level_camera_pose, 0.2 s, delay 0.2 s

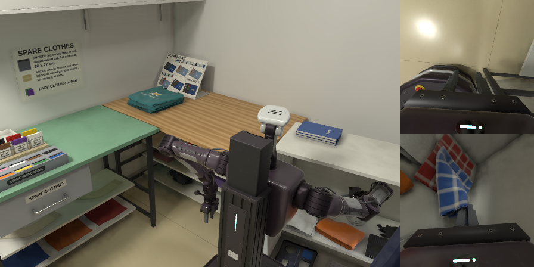R 832 1151 1566, -44 58 69, 11 -72 68, 5. L 75 1260 1501, 0 100 0, 62 0 78, 41. Base. Camera 1661, 1 43 90, 100 -2 0
R708788641456558569511428568005 L519815625500600500562500578041 B500500500

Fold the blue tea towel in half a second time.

R709788643457559568517431570004
